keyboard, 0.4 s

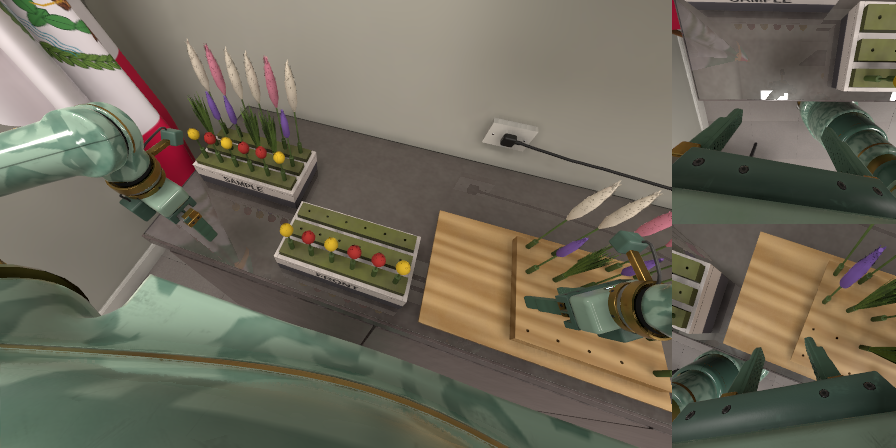R 374 471 124, -8 94 34, 97 0 23, 57. L -284 438 265, 4 100 6, 85 0 -53, 110. Base. Camera 640, 0 86 50, 100 0 0

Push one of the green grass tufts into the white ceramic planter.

R> d69 f1 w14 e16
